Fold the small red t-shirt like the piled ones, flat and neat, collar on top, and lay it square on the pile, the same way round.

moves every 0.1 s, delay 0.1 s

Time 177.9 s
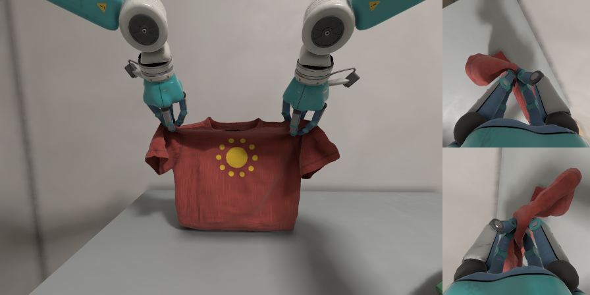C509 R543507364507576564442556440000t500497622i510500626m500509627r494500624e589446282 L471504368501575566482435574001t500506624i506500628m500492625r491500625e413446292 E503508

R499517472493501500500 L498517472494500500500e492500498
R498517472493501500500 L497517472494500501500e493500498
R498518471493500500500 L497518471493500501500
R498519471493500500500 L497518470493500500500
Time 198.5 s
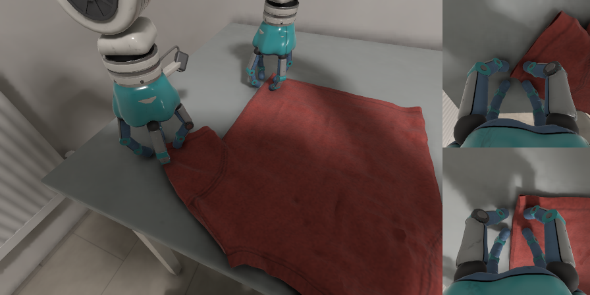C549 R527562357500600506535505406034t500476623i524500623m500523622r476500623e562482297 L475562306501600500594499535033t500523623i524500623m500477623r477500622e415468299 E500548

R501499499t500506500m500496501r505500500 L500500498i495500500m500505500r504500501
R502499499t500506499i495500500m500496500r505500500 L501500499t500496501i495500500m500505500r504500501
R502500499t500506500i495500500m500495500r505500500 L501500499t500496500i495500500m500505500r504500500
R502500499t500505500i495500500m500495500r505500500 L501500499t500496500i495500500m500505500r504500500
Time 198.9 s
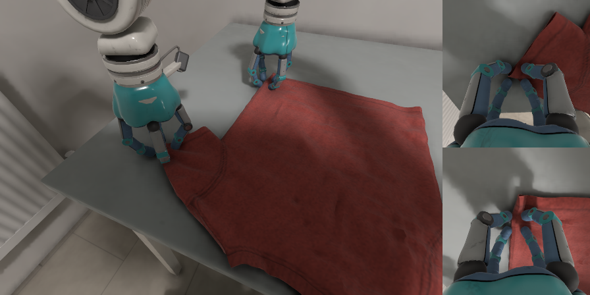C549 R527562357500600506535505407022t500483623i519500623m500519623r481500623e563482297 L475562306500600500594500535024t500519623i518500623m500482623r482500623e415468299 E500548

R502499499t500505500i495500500r505500500 L501500498t500495500i495500500m500506500r504500500
R502499499t500505500i495500500m500496501r505500500 L501500498i495500500m500506500r504500501
R502500498t500505500i494500500m500496500r505500500 L501500498t500496501i494500500m500506500r504500501
R502500498t500505500i494500500m500495500r506500500 L501500499t500496500i494500499m500506499r504500500
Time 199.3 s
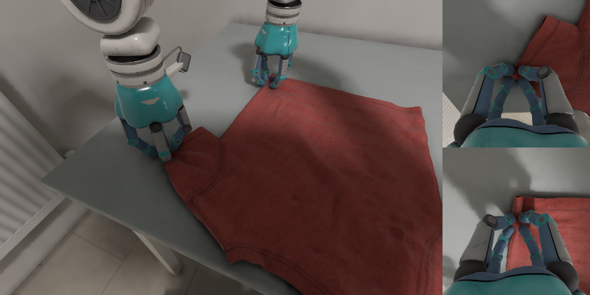C549 R528562357500600506535505406011t500489623i514500624m500514623r486500623e564481298 L476562305500600500594500535012t500513623i513500624m500488624r487500623e416468299 E500548

R502500499t500506499i493500499m500495500r506500499 L502501499t500495500i493500499m500507499r505500500
R502500499t500507499i493500499m500495500r507500499 Lt500495500i493500499m500507499r505500500
Rt500505499i497500499m500494500r507500499 L501501498t500494500i492500499m500508500r503500500
R502501499t500502498i497500498m500493499r507500500 Lt500497499i493500498m500505498r503500499
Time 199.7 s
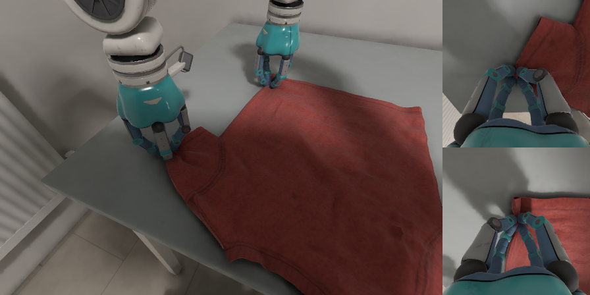C549 R528562356500600506535505407005t500492625i511500625m500510624r491500624e565481298 L477562305500600500594500535006t500510624i511500625m500491625r490500624e417468299 E500548

Rm500491500r509500501 Lt500486492i478500487m500522487r520500489
Rm500497498r510500499 Lt500475483i464500472m500535472r533500475
Rt500515492i481500489m500482488r520500486 Lt500469475i458500459m500541459r540500463
Rt500525484i468500476m500470474r532500469 Li459500460m500540460
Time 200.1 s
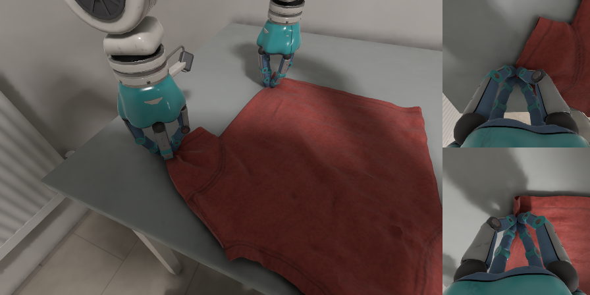C549 R529562356500600506535506407003t500492624i512500625m500508626r493500628e566481298 L477562305500600500594500535003t500509624i509500625m500492625r490500624e417468299 E500548

Rt500531476i460500463m500463463r538500455 Lt500470476
Ri461500464m500465465r538500458
Rm500466466r537500460
Rm500466467
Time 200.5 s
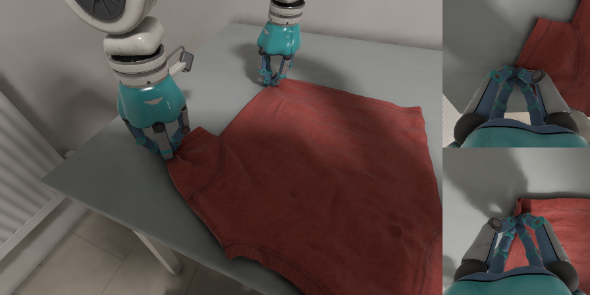C549 R529562356500600506535505407000t500494624i509500624m500504622r496500625e566481298 L477562305500600500594500535001t500508624i508500625m500494625r491500624e417468299 E500548

R500500499 L500500499
R501497499 L502495498
R502495498r537500461 L503490497
R502493498 L505486497
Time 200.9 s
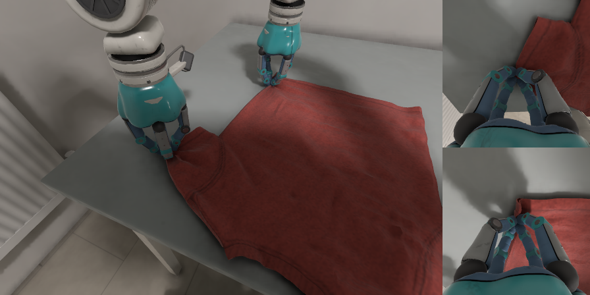C549 R529562356500600506535505407000t500494624i509500624m500504622r495500625e566480298 L477561305500600500594500535001t500508624i508500625m500494625r491500624e417468299 E500548

R502491498 L505485497i460500461
R502491499 L504485497
R502492499 L504485498
R501492498 L504485498
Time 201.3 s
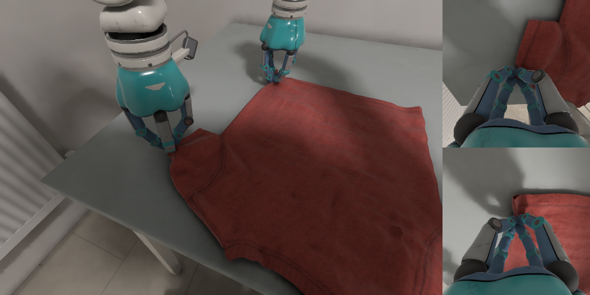C549 R530559356500600506535505407000t500494624i509500624m500504622r495500625e569478298 L479555304500600500594500535001t500508624i508500625m500494625r491500624e418464299 E500548

R502492498 L504487497
R501495498500501500500 L503491498
R500497499 L501496499
hold
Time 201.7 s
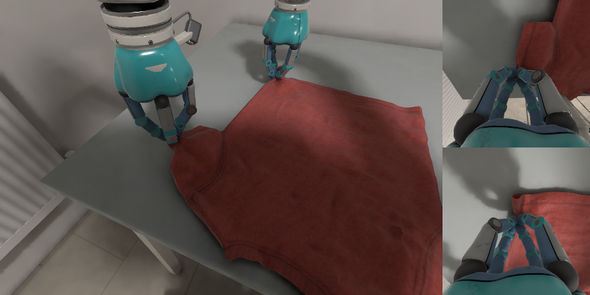C549 R531557355500600506535505406000t500494624i509500624m500504622r495500625e570476299 L481551303500600500594500535001t500508624i508500625m500494625r491500624e418461299 E500548

hold
hold
hold
R500499499
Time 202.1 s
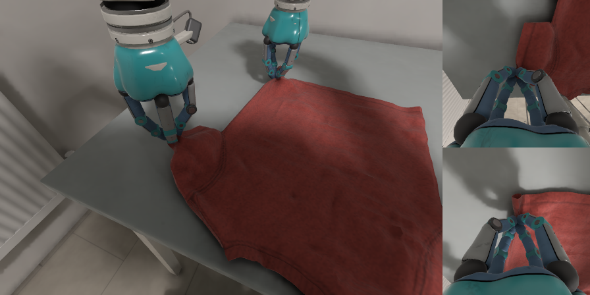C549 R531556355500600506534505406000t500494624i509500624m500504622r495500625e570476299 L481551303500600500594500535001t500508624i508500625m500494625r491500624e418461299 E500548

hold
hold
R503496498503500501500 L507491497
R506493496505500502500 L513482494
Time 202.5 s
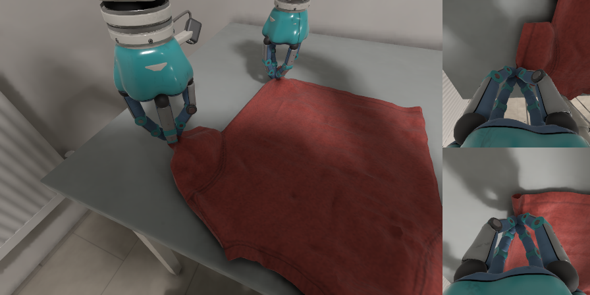C549 R531557355500600506534505406000t500494624i509500624m500504622r495500625e570476298 L481551303500600500594500535001t500508624i508500625m500494625r491500624e418461299 E500548

R508492496506500503500 L517479492e515487501
R507493496507500503500 L516481493e515487500
R506494496507500503500 L516484493
R507496494506500503500 L516487492
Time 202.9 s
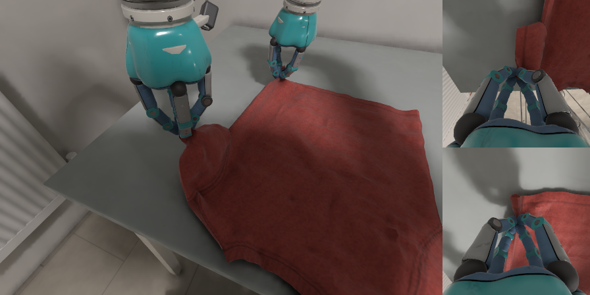C548 R533555355497599515534515407000t500494624i509500624m500504622r495500625e579472298 L487544301500600500594500535001t500508624i508500625m500494625r491500624e423457299 E500548

R507492497505500504500 L518485493501500501500
R507496495504499504500 L518488492501500502500
R507497495504499505500 L518490492501500503500
R508497496504500505500 L518490492501500503500
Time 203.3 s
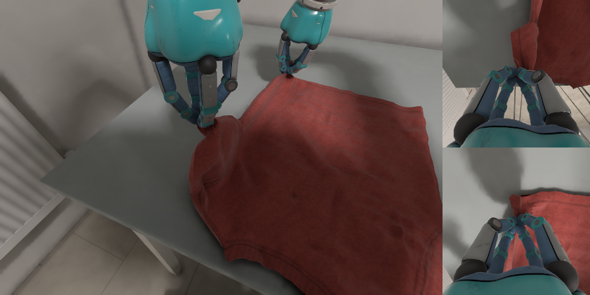C549 R536552353492597523534524409000t500494624i509500624m500504622r495500625e587468297 L494538297498600501594501535001t500508624i508500625m500494625r491500624e430453299 E500548

R508497496504500505500 L519491491501500502500
R507498495504500505500 L519492491502500502500
R507499495504500504500 L519494491502500503500
R507498496504499504500 L519494492501500503500
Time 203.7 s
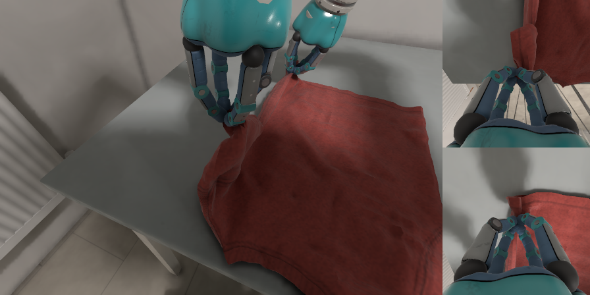C549 R539551351485595529532532411000t500494624i509500624m500504622r495500624e595467295 L502535294494600502594504535001t500508624i508500625m500494625r491500624e439451298 E500548

R504498497503499503500 L512496494
hold
hold
hold
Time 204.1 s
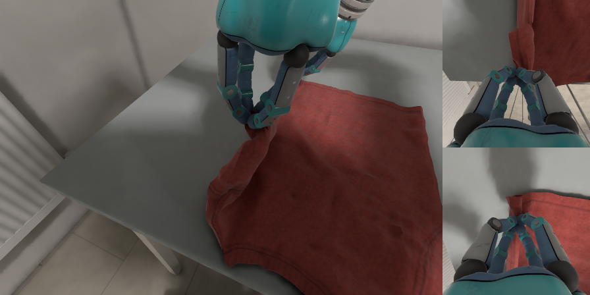C549 R540551351481593533531537413000t500494624i509500624m500504622r495500624e599467293 L507533292492600503593507535001t500508624i508500625m500494625r491500624e446451297 E500548

hold
hold
hold
hold
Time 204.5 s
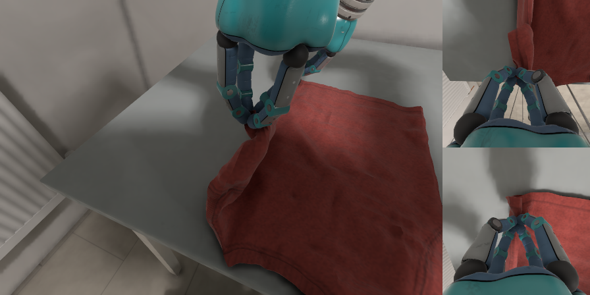C549 R540551351481593533531537413000t500494624i509500624m500504622r495500624e599467293 L507533292492600503594507535001t500508624i508500625m500494625r491500624e446451297 E500548

hold
R499498500 L499499500 B500500499
R498498500 L499499500501499500500 B500500497
R497499500 L498499499 B500500493
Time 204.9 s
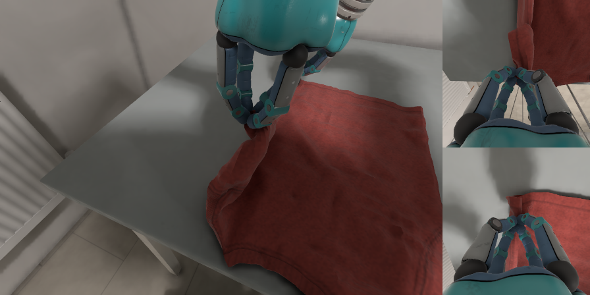C549 R540551351481593533531537413000t500494624i509500624m500504622r495500624e599467293 L507533292492600503594507535001t500508624i508500625m500494625r491500624e445451297 E500548

R497499500 B500500489
R497498500500499500500 L498498499500499500500 B500500486
R494498500500498500500 L497498499 B500499484
R491498501500498500500 L495499499500498500500 B500499482
